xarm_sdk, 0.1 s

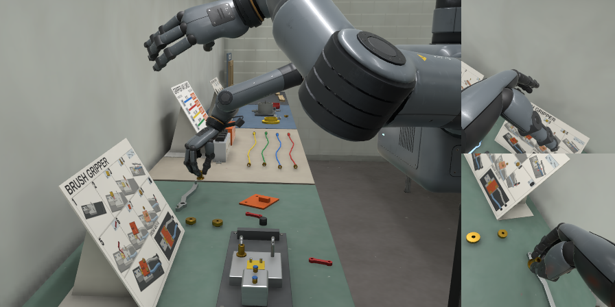R 545 -497 125, -2 0 -100, 88 47 -1, 6, tips 16 36 123, 24 58 125, 6 59 124, -13 42 57. L 540 2 500, 49 -68 -55, -80 -60 4, 96, tips 17 13 122, 29 -106 123, 6 -107 125, -18 -107 121. Base. Camera 444 855 505, 1 -97 -23, -100 -1 0
right.set_servo_cartesian([544.8, -497.1, 124.7, -179.4, -0.6, 118.1])
right.set_gripper_position(53)
right.move_thumb(16.3, 36.0, 123.1)
right.move_index(24.5, 58.0, 124.8)
right.move_middle(5.6, 58.9, 124.4)
right.move_ring(-13.5, 42.0, 57.2)
left.set_servo_cartesian([540.2, 1.9, 500.1, 175.4, -56.5, -49.0])
left.set_gripper_position(850)
left.move_thumb(16.8, 12.6, 122.0)
left.move_index(29.1, -106.0, 123.5)
left.move_middle(5.6, -106.9, 124.6)
left.move_ring(-18.0, -107.0, 121.0)
base.move(0.0, 0.0, 0.0)

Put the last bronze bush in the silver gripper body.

right.set_servo_cartesian([558.6, -449.0, 125.5, -179.7, -1.0, 127.6])
right.set_gripper_position(0)
right.move_thumb(16.9, 44.3, 120.4)
right.move_index(24.5, 53.5, 122.6)
right.move_middle(5.6, 54.2, 122.6)
right.move_ring(-13.2, 41.3, 57.6)
left.set_servo_cartesian([540.1, 2.3, 500.2, 175.4, -56.5, -49.0])
base.move(-0.2, 0.0, 0.0)
